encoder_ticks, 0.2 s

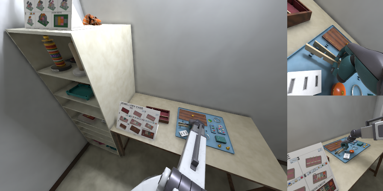R joints 48 69 78 17 -35 -27, 500 -433 45, 0 0 -100, 85 -53 -1, 0, tips 17 39 103, 20 53 102, 7 31 73, -8 29 66, -17 31 57. Torso joints 703. Base. Camera 37 151 934, 76 -17 -63, -22 -98 0
2594,2837,78,2242,1650,1738,0,17,39,103,20,53,102,7,31,73,-8,29,66,-17,31,57,703,0,0,2048

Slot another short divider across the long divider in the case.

2577,2877,76,2278,1587,1662,0,20,56,91,23,40,92,7,32,71,-8,29,63,-17,31,57,703,0,0,2048
